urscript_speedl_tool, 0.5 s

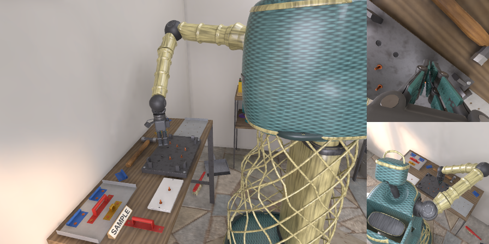R -160 602 1068, 0 100 0, -7 0 100, 5. Base. Camera 664, -3 41 91, 100 8 0

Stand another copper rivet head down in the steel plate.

speedl(in_tool([-0.001, 0.000, 0.028, 0.00, 0.00, 0.00]), a=5)
rq_move(255)
set_base([0.000, 0.000, 0.000])
